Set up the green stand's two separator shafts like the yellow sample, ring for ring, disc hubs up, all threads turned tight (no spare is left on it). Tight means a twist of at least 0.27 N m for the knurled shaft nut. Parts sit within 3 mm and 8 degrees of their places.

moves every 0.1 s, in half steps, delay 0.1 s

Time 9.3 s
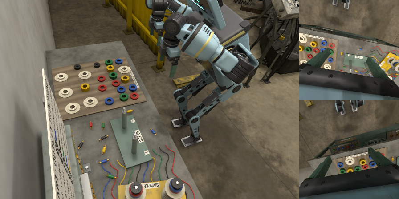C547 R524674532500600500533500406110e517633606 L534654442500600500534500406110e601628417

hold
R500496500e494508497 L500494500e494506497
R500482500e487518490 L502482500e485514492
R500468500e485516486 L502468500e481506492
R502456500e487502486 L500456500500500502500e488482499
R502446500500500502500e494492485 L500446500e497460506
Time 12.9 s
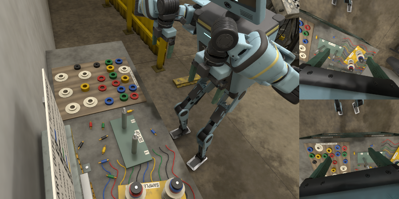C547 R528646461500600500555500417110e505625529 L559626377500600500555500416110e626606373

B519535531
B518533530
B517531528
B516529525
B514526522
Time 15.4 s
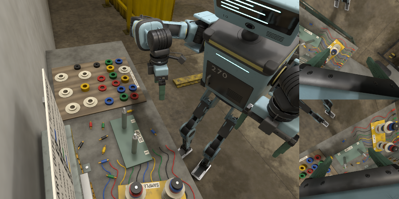C547 R521654405512598482504482402110e501628483 L588626332500600500569500428110e657606339

R370540509483598476500e484516587
R361542522481600474500e488518589
R353544538481600476500e492524588
R349540553479598475500e498520586
R354540566478594477500e504516585
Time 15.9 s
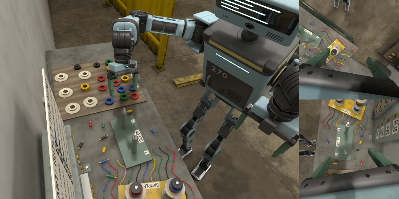C547 R484666412504590457420477445110e497633506 L588626332500600500569500428110e657606339

R360538579478588479500e509514582
R373538586478580481500e512514576
R387532588480572484500e514512568
R406528584481562486500e517510560
R423524576483550490500e515508548
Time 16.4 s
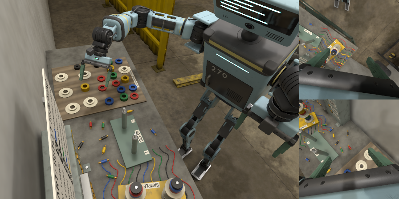C547 R449676434481581444403492522110e500637528 L588626333500600500569500428110e657606339

R442518564487538492500e514506538
R461512546491528495500e509504525
R479506526496516500500
R493506509500506500500
hold
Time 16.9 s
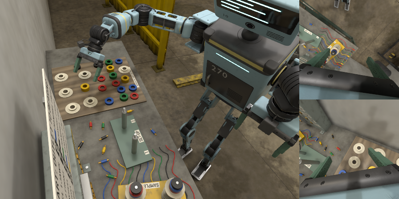C547 R437680447469577444412500548110e503639537 L588626333500600500569500428110e657606339

hold
hold
R502514500500500500460
R502532500500500500460
R500558502500500500460
R500578504500498500470
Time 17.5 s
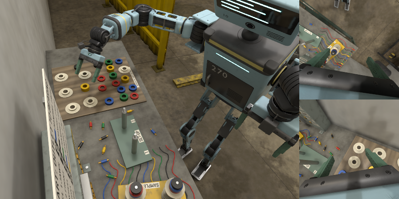C547 R437683447469577444413500549086e503640537 L588626333500600500569500428110e657606339

R499592506
R500594504
R500594504
R502586504e497520490
R502564504
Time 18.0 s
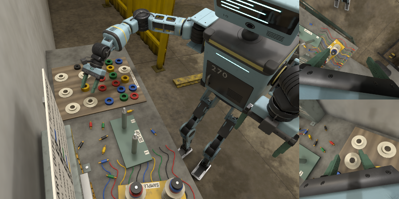C547 R437707448470577444412500548056e503647535 L588626333500600500569500428110e657606339

R500538502
R500518500
hold
hold
hold
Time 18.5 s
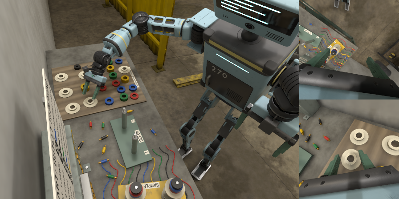C547 R438717449469577444412500548056e503650534 L588626333500600500569500428110e657606339

R500516500
R500534498500502500500
R500542498
R500538500
R500528500
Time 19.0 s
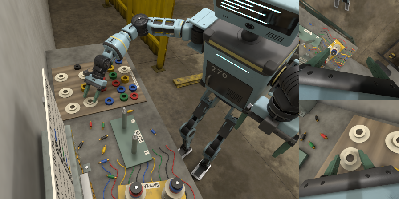C547 R437724449469577444413500549056e502652532 L588626332500600500569500428110e657606339

R500518500
hold
R500502500
hold
hold
R500500500500500502460
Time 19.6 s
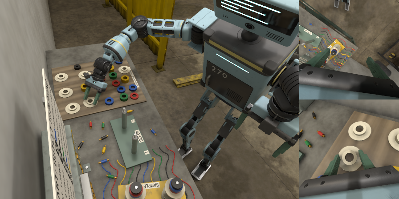C547 R438728449469577444413500548056e502654531 L588626333500600500569500428110e657606339

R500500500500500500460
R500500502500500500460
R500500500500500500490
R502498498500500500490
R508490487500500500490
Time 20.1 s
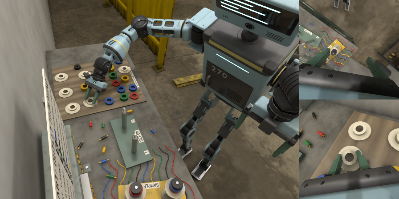C547 R438728449469577444413500548042e502654531 L588626333500600500569500428110e657606339

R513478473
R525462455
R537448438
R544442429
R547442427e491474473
